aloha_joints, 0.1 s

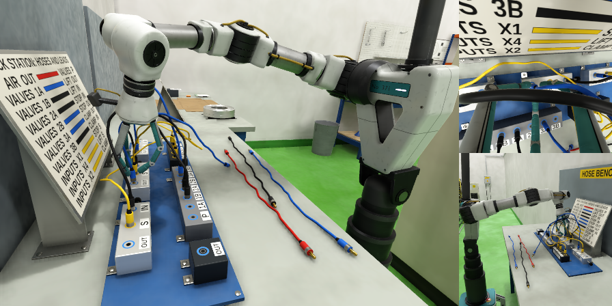R joints 111 10 -112 50 -84 89 -19, 733 -85 91, 14 -28 -95, -57 -81 16, 22, tips 0 -18 199, 15 9 199, -15 9 199. Torso joints 277. Base. Camera 682 523 354, -29 -89 -35, -96 29 6
[1.940, 0.172, -1.954, 0.878, -1.471, 1.552, -0.325, 0.13, 0.000, -0.018, 0.199, 0.015, 0.009, 0.199, -0.015, 0.009, 0.199, 0.277, 0.000, 0.000, 0.000]

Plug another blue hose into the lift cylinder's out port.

[1.937, 0.171, -1.954, 0.867, -1.470, 1.554, -0.326, 0.08, 0.000, -0.013, 0.199, 0.011, 0.007, 0.199, -0.011, 0.007, 0.199, 0.277, 0.000, 0.000, 0.000]
